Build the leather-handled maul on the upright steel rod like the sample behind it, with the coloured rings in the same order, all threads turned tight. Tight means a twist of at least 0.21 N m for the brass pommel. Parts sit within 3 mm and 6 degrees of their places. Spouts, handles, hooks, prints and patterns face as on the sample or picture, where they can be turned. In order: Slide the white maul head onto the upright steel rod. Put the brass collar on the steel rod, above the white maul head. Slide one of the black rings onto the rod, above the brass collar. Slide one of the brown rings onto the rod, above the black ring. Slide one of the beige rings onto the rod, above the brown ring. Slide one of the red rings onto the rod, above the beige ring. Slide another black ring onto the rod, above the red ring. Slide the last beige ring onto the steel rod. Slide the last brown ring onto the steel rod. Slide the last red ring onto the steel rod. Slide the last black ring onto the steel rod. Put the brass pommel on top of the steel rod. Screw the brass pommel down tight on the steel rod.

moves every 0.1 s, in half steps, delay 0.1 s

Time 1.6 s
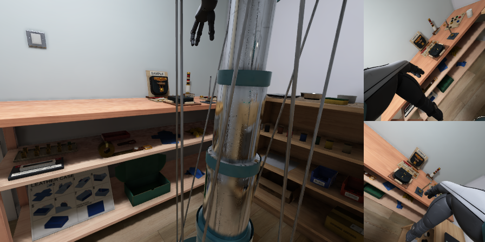C514 R587448489500600500456500590096t515488623i521606624m504606625e650374424 L518460425500600500543500410096t515512623i521394624m504394625e467416362

hold
L492500498
L480500495
L458500490
L432500482
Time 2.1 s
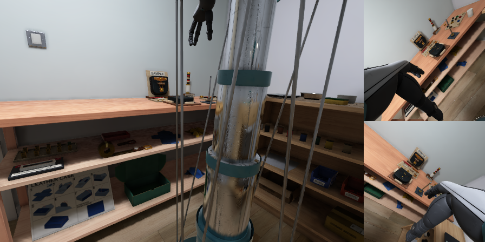C514 R587448489500600500456500590096t515488623i521606624m504606625e650374424 L515460424500600500543500410096t515512623i521394624m504394625e465416361

L413500474e423486461
L404500471e414478456
L398500470e414472449
L397500467e417466444
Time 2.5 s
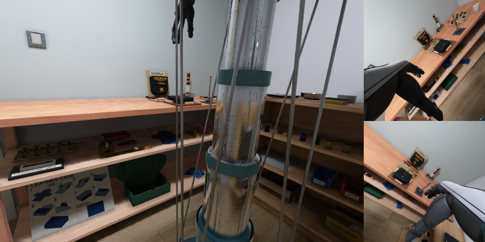C514 R587448489500600500456500590096t515488623i521606624m504606625e650374424 L496460419500600500543500410096t515512623i521394624m504394625e450413353

L400500466e420460441
L400500466e425452442
L399502464e430446440
L400500462e436440439
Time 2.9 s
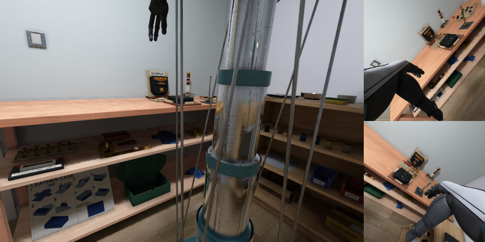C514 R587448489500600500456500590096t515488623i521606624m504606625e650374424 L474460411500600500543500410096t515512623i521394624m504394625e433404341

L401500460e443436438
L401500460e448430441
L402502458
L403500457
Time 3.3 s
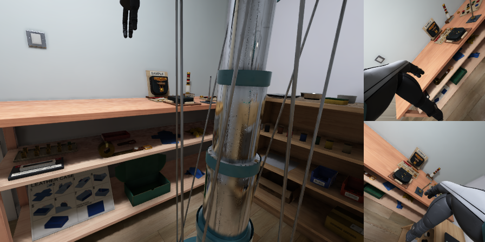C514 R587448489500600500456500590096t515488623i521606624m504606625e650374424 L452460402500600500543500410096t515512623i521394624m504394625e420390327

L403500457
L404500455
L403500452
L404500451
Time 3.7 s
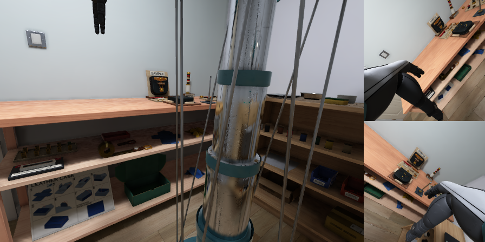C514 R587448489500600500456500590096t515488623i521606624m504606625e650374424 L431460393500600500544500410096t515512623i521394624m504394625e413375316

L406500452
L407500450
L411500450
L419502452
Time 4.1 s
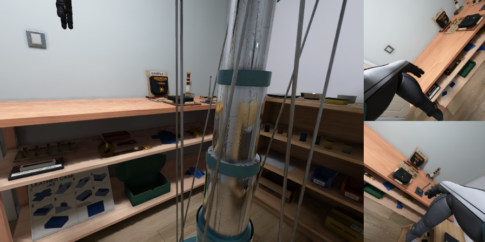C514 R587448489500600500456500590096t515488623i521606624m504606625e650374424 L411460382500600500544500410096t515512623i521394624m504394625e412362309

L436500462
L458500476
L479500488
L491500495
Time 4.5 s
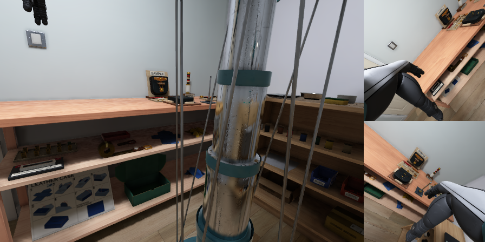C514 R587448489500600500456500590096t515488623i521606624m504606625e650374424 L399460375500600500544500410096t515512623i521394624m504394625e411356307

L498500499
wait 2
Rm500498500
Ri498500500m500481499
Ri496500500m500456485
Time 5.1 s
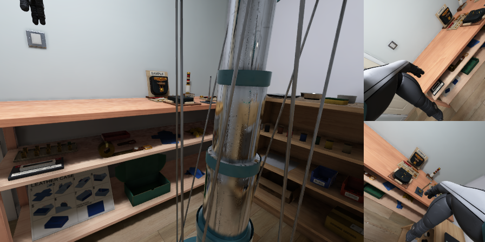C514 R587448489500600500456500590096t515488623i521606624m504604625e650374424 L398460374500600500544500410096t515512623i521394624m504394625e411356307

Ri495500500m501446462
Rm502460457
Ri498500500m502483470
hold
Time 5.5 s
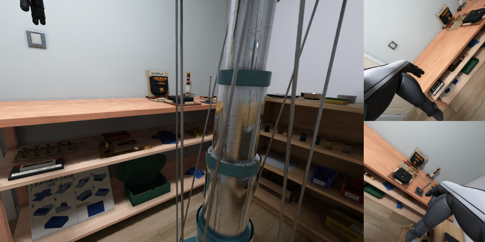C514 R587448489500600500456500590072t515488623i516604624m505545585e650374424 L398460374500600500544500410096t515512623i521394624m504394625e411356307

Rm500499494
Rm500500495
B502497501
B506491503
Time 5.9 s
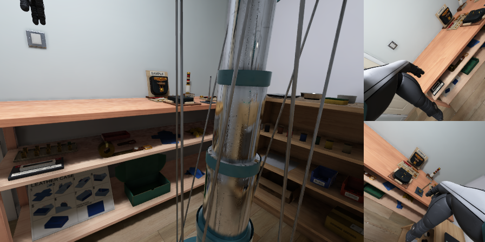C514 R587448489500600500456500590072t515488623i516605624m506543575e650374424 L398460374500600500544500410096t515512623i521394624m504394625e411356307

B512482505
B519473508
B525465510
B529459512
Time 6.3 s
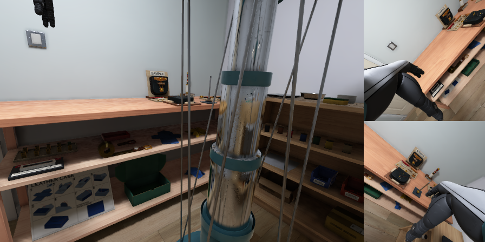C514 R590447500500600500455500589072t515488623i516605624m506544574e653374433 L403460381500600500545500411096t515512623i521394624m504394625e417356313

B532454513
B535450514
B537448515
B537448516
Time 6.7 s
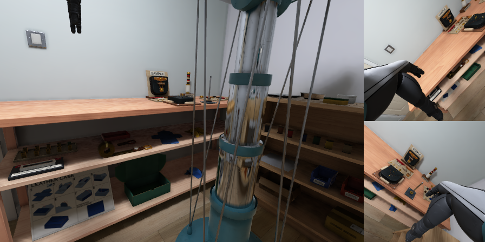C514 R596447525500600500451500587072t515488623i516605624m506544574e662374460 L415460398500600500549500413096t515512623i521394624m504394625e430356330

B536449516
B534451514
B531455513
B528461512
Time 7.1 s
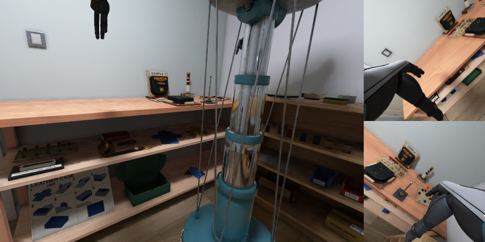C514 R602448552500600500447500585072t515488623i516606624m506544574e670374490 L426460417500600500553500415096t515512623i521394624m504394625e445356349

B523467510
B517475507
B511483505
B505492502
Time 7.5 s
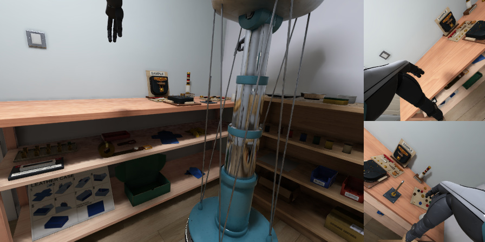C514 R604448569500600500445500583072t515488623i516606624m506544574e675374511 L433460429500600500556500417096t515512623i521394624m504394625e455356363

B503496501
B506490503
B511479506
B516469509
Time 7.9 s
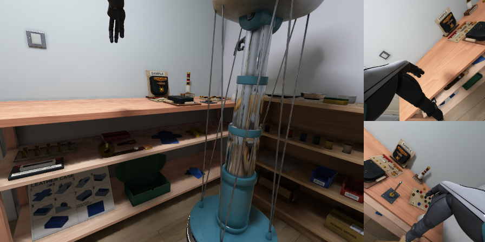C514 R604447571500600501444500583072t515488623i516606624m506544574e677374516 L434460430500600500556500417096t515512623i521394624m504394625e457356366

B521461511
B525454513
B528449515
B530446516
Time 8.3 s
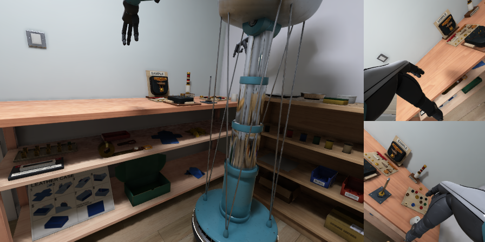C514 R610448592500600500441500581072t515488623i516606624m506544574e682374535 L445460445500600500559500419096t515512623i521394624m504394625e468356379

B531444517
B530444517
B529446516
B527450514
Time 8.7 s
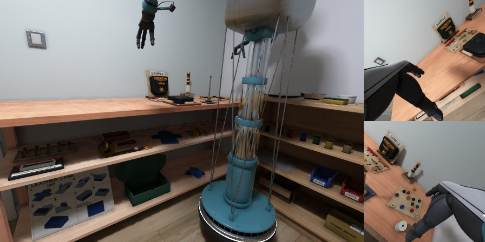C514 R614448620500600500437500577072t515488623i516606624m506544574e690374566 L457460464500600500563500423096t515512623i521394624m504394625e484356398

B525455513
B521461511
B517469509
B512478507
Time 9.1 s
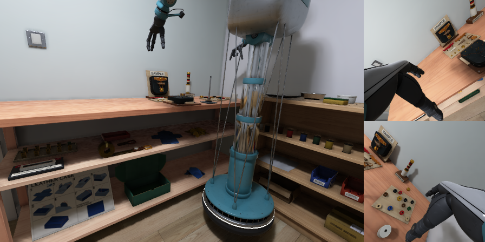C514 R617448641500600500434500575072t515488623i516606624m506544574e695374592 L466460479500600500566500425096t515512623i521394624m504394625e496356416

B506488504
hold
hold
hold
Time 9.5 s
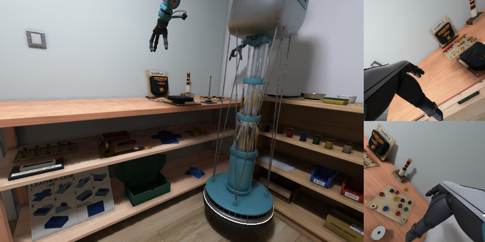C514 R617448645500600500433500574072t515488623i516606624m506544574e696374600 L468460482500600500567500426096t515512623i521394624m504394625e500356421

hold
hold
hold
hold
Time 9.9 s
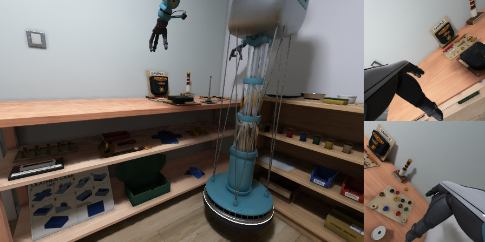C514 R617448645500600500433500574072t515488623i516606624m506544574e696374600 L468460482500600500567500426096t515512623i521394624m504394625e499356421

hold
hold
hold
Re502500501 Le501500498
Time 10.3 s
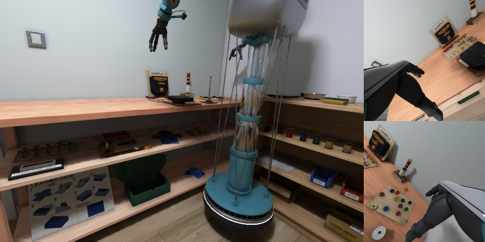C514 R617448645500600500433500574072t515488623i516606624m506544574e696374600 L468460482500600500567500426096t515512623i521394624m504394625e500356421

R500498500e503502502 L500498500e501500498
Re503502504 Le499500497
Re504504505 Le500502496
Re504504505 Le502504497
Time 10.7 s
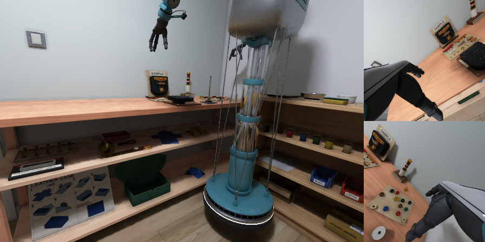C514 R617447645500600500433500574072t515488623i516606624m506544574e696374600 L468460482500600500567500426096t515512623i521394624m504394625e500356421

Re504504505 Le502502497
Re504504505 Le502502497
Re504506505 Le503504495
Re506506506 Le503504495
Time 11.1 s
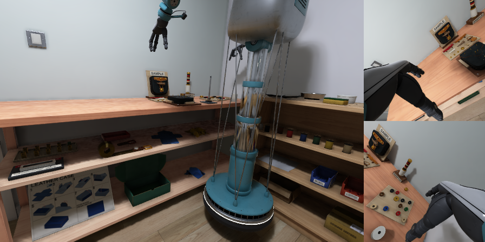C514 R617448645500600500433500574072t515488623i516606624m506544574e697375601 L468460482500600500567500426096t515512623i521394624m504394625e500357420

Re506504506 Le505504496
Re506504506 Le505504496
Re504504505 Le506504497
R500498500e504504505 Le506504497
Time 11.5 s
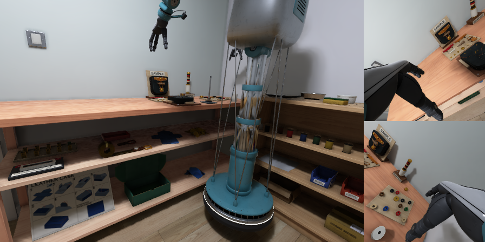C514 R617448645500600500433500574072t515488623i516606624m506544574e698376602 L468460482500600500567500426096t515512623i521394624m504394625e501358419

Re504502505 Le507502499
Re503502504 Le507502499
Re503500504 Le507500499
Re501500503 Le508500502
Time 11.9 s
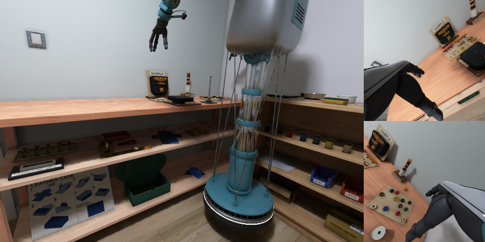C514 R617447645500600500433500574072t515488623i516606624m506544574e699377603 L468460482500600500567500426096t515512623i521394624m504394625e502358418

Re501500503 L500500500e510500503
Re500498500 Le510498506
Re498496499 Le511498509
Re498496499 Le513498510
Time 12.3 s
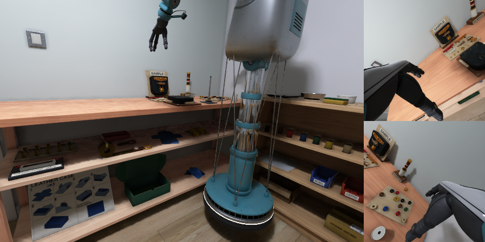C514 R617447645500600500433500574072t515488623i516606624m506544574e699377604 L468460482500600500567500426096t515512623i521394624m504394625e504359419

Re497498496 Le513498510
Re497498496 Le514498512
Re497500494 Le515496513
Re498502492 Le516498516
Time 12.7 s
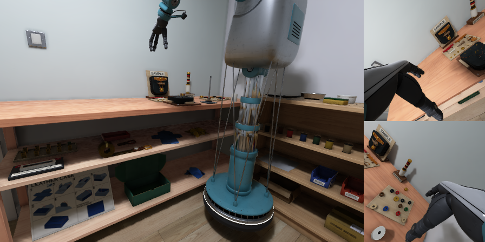C514 R617447645500600500433500574072t515488623i516606624m506544574e699376603 L468460482500600500567500426096t515512623i521394624m504394625e507358421

Re496504491 Le518498517
Re497504489 L500500500e520498518
R500500500e497506489 Le520498521
R500502500e497508489 Le519498520
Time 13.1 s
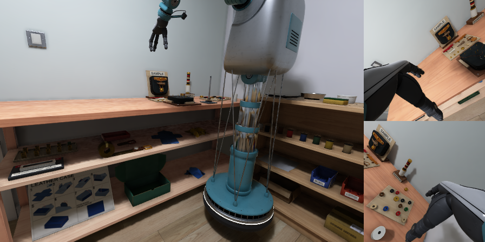C514 R617447645500600500433500574072t515488623i516606624m506544574e698377601 L468460482500600500567500426096t515512623i521394624m504394625e511358425

Re498510492 Le517500519
Re498510492 L500502500e514502515
Re499508493 Le513502514
Re498508495 Le512502511
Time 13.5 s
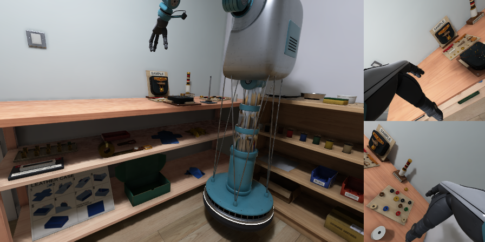C514 R617447645500600500433500574072t515488623i516606624m506544574e698379599 L468460482500600500567500426096t515512623i521394624m504394625e515357429

Re498506495 Le510502510
R500502500
Re499506497 Le503502506
L500502500
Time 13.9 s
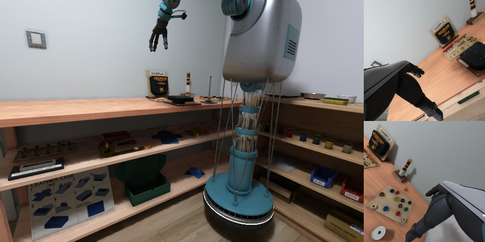C514 R617447645500600500433500574072t515488623i516606624m506544574e697380598 L468460482500600500567500426096t515512623i521394624m504394625e517358431

hold
hold
hold
L493508501
L483516502
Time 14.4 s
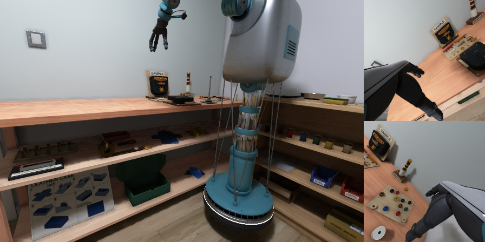C514 R617447645500600500433500574072t515488623i516606624m506544574e698381597 L468460482500600500567500426096t515512623i521394624m504394625e517358431

L468528505
L455538507
L448542507
L450542507
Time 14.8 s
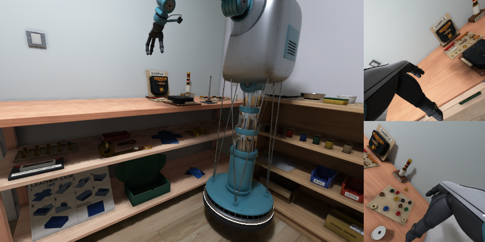C514 R617448645500600500433500574072t515488623i516606624m506544574e698381597 L462465483500600500567500426096t515512623i521394624m504394625e511363432

L463532504
L478520502
L490508501
hold
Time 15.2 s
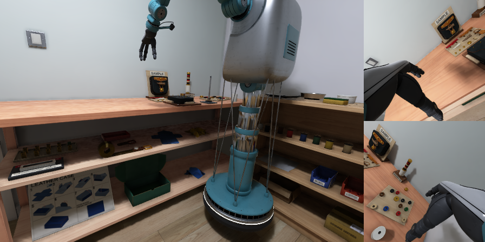C514 R617448645500600500433500574072t515488623i516606624m506544574e698381597 L453472484500600500567500426096t515512623i521394624m504394625e503370434

hold
hold
hold
R500504500
R500506500e503516502 Le504500505
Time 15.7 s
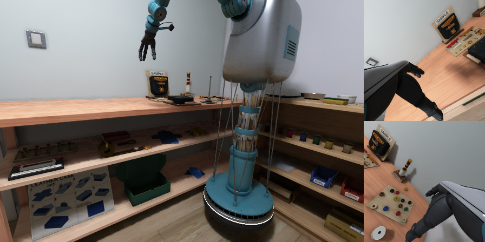C514 R617448645500600500433500574072t515488623i516606624m506544574e698381597 L453472484500600500567500426096t515512623i521394624m504394625e503370434

R500510500e503524502
R500512500e503524502 L500498500e508500507
R500514500e502522501 Le507498508
R500518500e502524501 Le508500509
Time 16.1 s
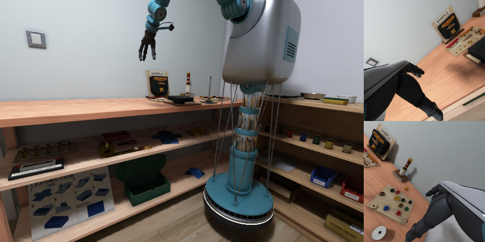C514 R617450645500600500433500574072t515488623i516606624m506544574e698385598 L453472484500600500567500426096t515512623i521394624m504394625e504370435

R500522500e502526501 Le510502510
R500524500e502528501 Le512502511
R500524500e500528500 Le513502514
R500526500e499528502 Le514502515
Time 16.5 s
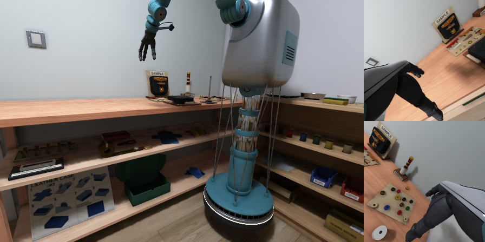C514 R617455645500600500433500574072t515488623i516606624m506544574e699390598 L453472484500600500567500426096t515512623i521394624m504394625e506371437

R500530500e499530502 Le514502515
R500532500e499532502 Le516504516
R499532502e500532500 Le519506520
R499534502e498532499 Le520506521
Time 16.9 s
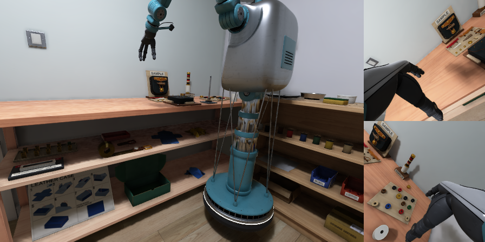C514 R617461645500600500433500574072t515488623i516606624m506544574e699397598 L453472484500600500567500426096t515512623i521394624m504394625e509371440

R500536500e498532499 Le520508521
R500534500e498532499 Le519508522
R500534500e498532499 Le520510521
R500536500e498532499 Le522516510
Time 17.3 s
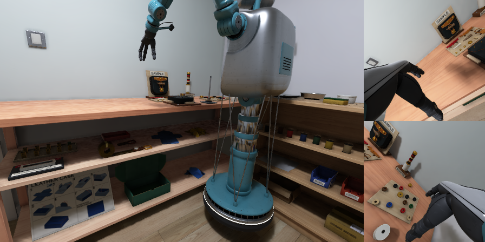C514 R617469645500600500433500574072t515488623i516606624m506544574e698404598 L453472484500600500567500426096t515512623i521394624m504394625e513373445

R500536500e498532499 Le524524495
R500536500e498530499 Le524532481
R501536498e497530498 Le524536474
R500532500e497528498 Le521536475
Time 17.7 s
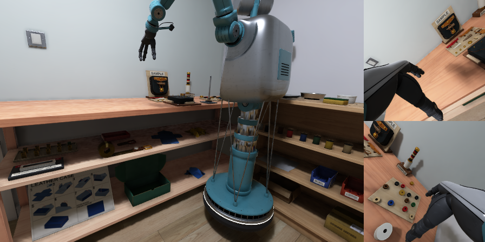C514 R617477645500600500433500574072t515488623i516606624m506544574e698411598 L453472484500600500567500426096t515512623i521394624m504394625e518378444

R500532500e497528498 Le519536479
R500532500e497526498 L500500500e518536480
R500530500e497524498 Le516534484
R500528500e497522498 Le513532485
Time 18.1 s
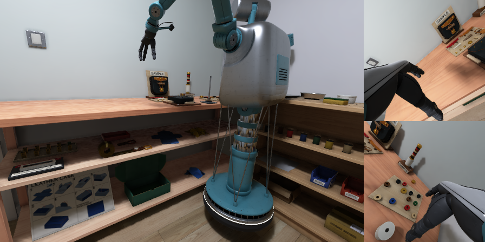C514 R617484645500600500433500574072t515488623i516606624m506544574e697417597 L453472484500600500567500426096t515512623i521394624m504394625e522386439

R500526500e498522499 Le512530486
R500524500e498520499 L500502500e509528489
R500520500e498518499 Le508526491
R500518500e498514499 Le507524492
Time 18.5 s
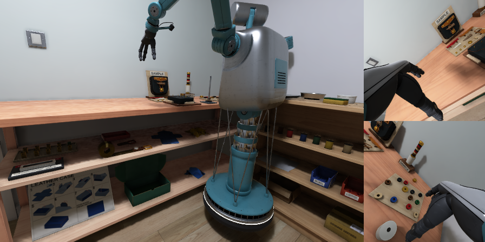C514 R617489645500600500433500574072t515488623i516606624m506544574e697421597 L453472484500600500567500426096t515512623i521394624m504394625e525393436

R500516500e498512499 Le506520494
R500512500e499510497
R500510500e501508498 L500502500
Re500506500 Le501508498
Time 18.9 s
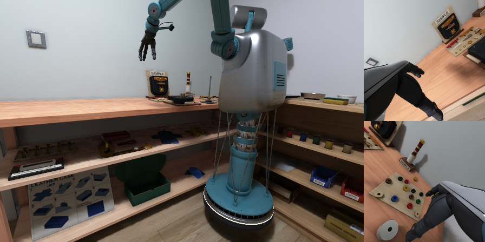C514 R617492645500600500433500574072t515488623i516606624m506544574e696424596 L453472484500600500567500426096t515512623i521394624m504394625e527397435

R501504498
R501502498
hold
hold
R504508497497498501500t500503501i500497501
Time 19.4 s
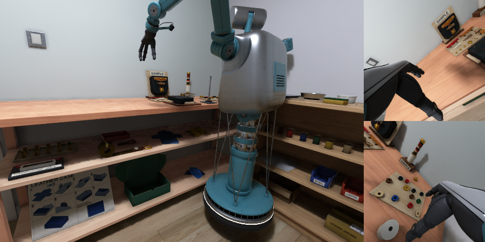C514 R617493645500600500433500574072t515488623i516606624m506544574e696425596 L453472484500600500567500426096t515512623i521394624m504394625e527398435

R511516492494494503500t500509502i500492502
R516524488488486509500t500511501i500489501
R519530487481478513500t500512500i500488500 L500500500
R519532490478476515500t500503501i500496501
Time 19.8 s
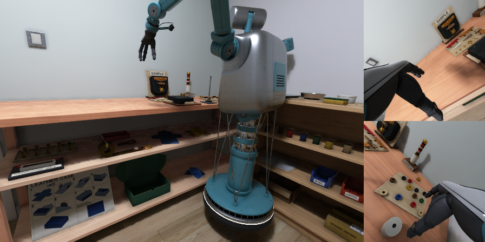C514 R619496643497600495429501571060t515496625i516597626m506544574e698425594 L453472484500600500567500426096t515512623i521394624m504394625e527398435

R519534490478476515500t500518500i500482500m500500498
R518536489478474515500t500503500i500498500m500500501
R513536489478474515500t500511500i500489500m500500499
R511538492478474515500t500494499i500507499m500500501
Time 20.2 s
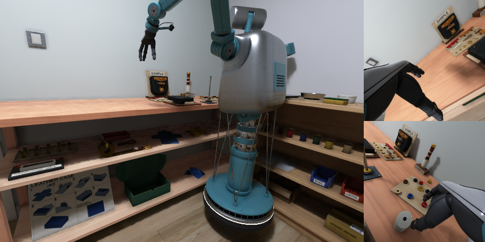C514 R623503640488597477417503556039t515510625i516582626m506544573e701435595 L453472484500600500567500426096t515512623i521394624m504394625e527398435

R510540494478474515500
R509542496479474513500
R507540495481478513500
R505534496489486508500
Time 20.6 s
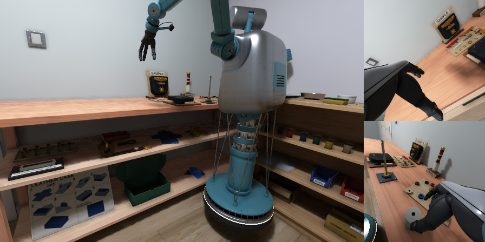C514 R625511638484590459408501539047t515505625i515589625m506544574e700445601 L453472484500600500567500426096t515512623i521394624m504394625e527398435

R504524497495494502500
R504514497
hold
hold
